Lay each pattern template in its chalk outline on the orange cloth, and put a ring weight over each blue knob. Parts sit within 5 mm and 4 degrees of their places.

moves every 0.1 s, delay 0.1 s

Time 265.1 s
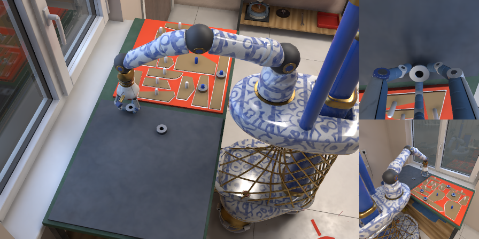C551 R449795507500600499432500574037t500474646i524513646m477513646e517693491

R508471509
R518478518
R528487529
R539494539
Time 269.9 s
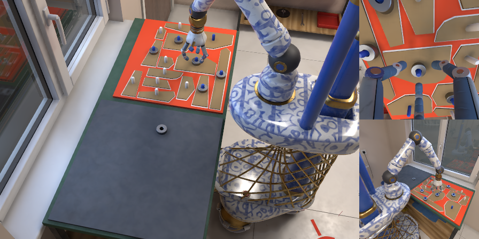C551 R517787570498600499431500572060t500462646i533519647m467519646e545662527

R478498445
R477500442
R477500440500500499500
R477500441
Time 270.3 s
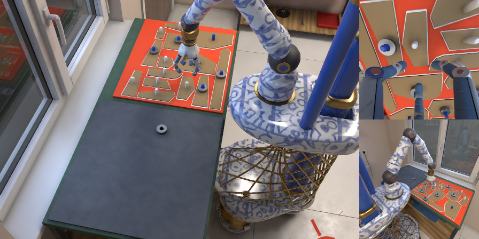C551 R508786547499600500431500572060t500462646i533519647m467519646e543659513

R477500441e495501462
R477500442
R477500441
R478500440500499500500
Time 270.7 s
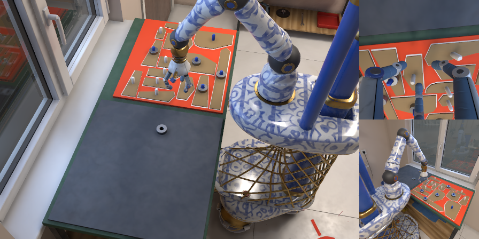C551 R498786521500600500431500572060t500462646i533519647m467519646e541660497

R478501441
R477501440
R477501443
R479501447
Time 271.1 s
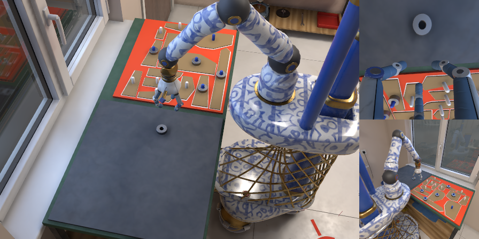C551 R488787497500600500430500572060t500462646i533519647m467519646e540664483

R482501453
R487500465
R491500477
R495500489
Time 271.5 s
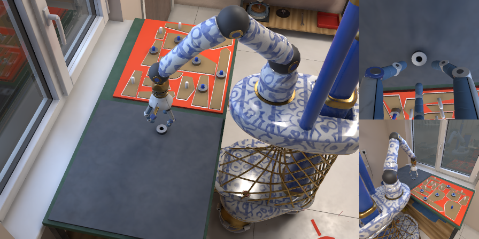C551 R483787481500600500430500572060t500462646i533519647m467519646e540667476

hold
R500500500
R500500500500500500500
hold
R501502500t500502500i497499500m502499500
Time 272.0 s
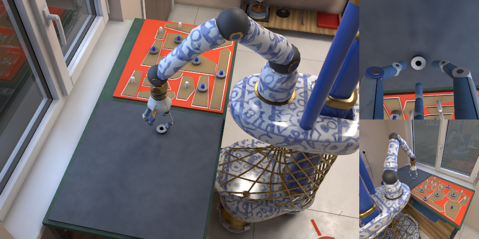C551 R482787480500600500430500572060t500462646i533519647m467519646e539668475

R502512500t500504500i496498500m504498500
R502523499i496498500
R501526500t500504500i496497500m504498500
R501522500t500504500i496497500m504498500
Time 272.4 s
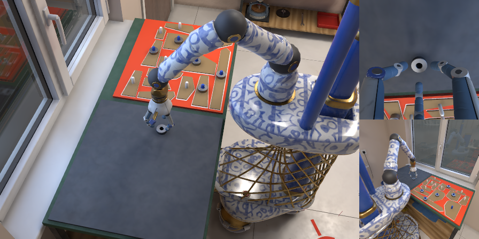C551 R482794479500600500430500572052t500466646i529517647m470517646e536672474

R500515500t500504500i496497500m504498500
R500509500t500504500i496498500m504498500
R500504500t500504500i496498500m504498500
Rt500504500i495498500m504498500
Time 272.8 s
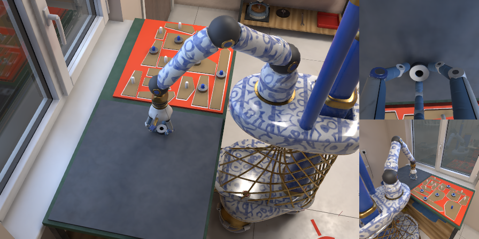C551 R482799479500600500430500572043t500470646i526514647m474515646e534674474

Rt500504500i500501500m499500500
Rt500504499i492496497m507496498
Rt500510496i485491493m515492494
Rt500515494i479487489m522488490
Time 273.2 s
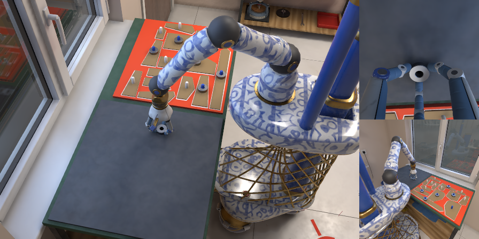C551 R482799479500600500430500572039t500473646i524514647m475514646e533674474

R500498500
R500489500t500514494m519489490
R501479501m519489491
R502472504i479490490
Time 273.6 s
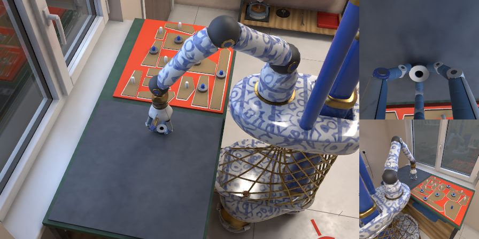C551 R482797479500600500430500572037t500473646i524512646m477514646e536672474

R504471510
R510479523500501499500
R515487537
R520494549500502500500
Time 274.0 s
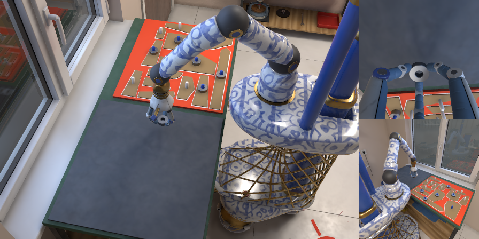C551 R485787484500600500431500572037t500474646i523513646m477514646e540666478

R525498557500502500500e504488527
R527499560500502500500
R527499561501502499500
R526499561501502499500
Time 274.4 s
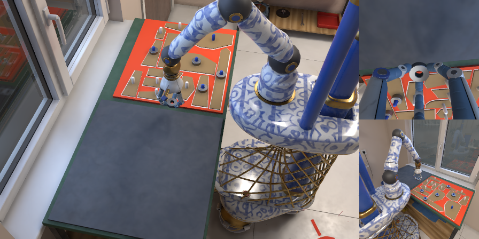C551 R494786507499600499432500574037t500474646i523513646m477514646e542661489

R526500561500502499500
R526500562500502500500
R526499561500502500500
R526499561501502500500
